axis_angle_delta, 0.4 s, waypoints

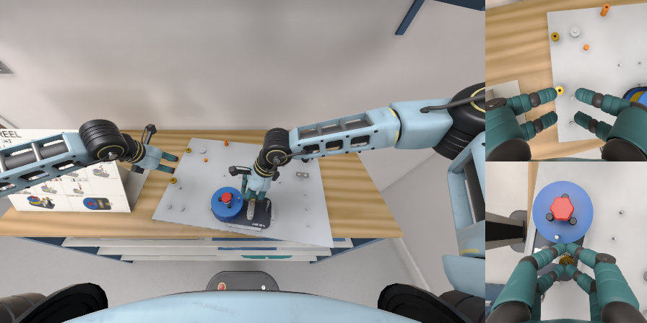R 379 -20 101, -2 26 -97, 100 8 0, 0, tips 19 -6 130, 19 7 130, -19 5 130, -19 -8 130. L 464 265 145, 41 -11 -90, -25 -97 0, 21, tips 19 18 109, 19 -18 109, -19 -19 109, -19 19 109. Base. Head 0 52. Camera 129 1 583, 62 0 -78, 0 -100 0

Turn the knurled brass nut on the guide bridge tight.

right position: 0.3 0.1 -1.0; rotation: 0.03 0.00 -1.00 13.0; thumb: 0.0 0.1 -0.1; index: 0.0 -0.4 -0.1; middle: 0.0 -0.3 -0.1; ring: 0.0 0.3 -0.1
left position: 0.0 0.0 0.0; gripper: 2.1; index: 0.0 0.0 -0.1; middle: 0.0 0.0 0.0; ring: 0.0 0.0 0.0
base: 0.0 0.0 0.0
